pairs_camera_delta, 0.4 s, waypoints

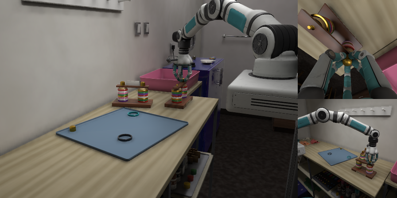R 201 -119 1586, 0 96 27, 50 -23 84, 22, tips 0 -19 146, 18 -6 146, 11 15 146, -11 15 146, -18 -6 146. Base. Camera 443, 0 -96 -27

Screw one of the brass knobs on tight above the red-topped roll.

position x=+0 y=+0 z=-1 rotation rx=-0.1 ry=+47.4 rz=+13.0 grip=-15 thumb thumb_x=+0 thumb_y=+8 thumb_z=-4 index index_x=-10 index_y=+4 index_z=-5 middle middle_x=-7 middle_y=-9 middle_z=-6 ring ring_x=+6 ring_y=-9 ring_z=-5 little little_x=+11 little_y=+1 little_z=-6 | base forward=+0 left=+0 turn_left=+0.0
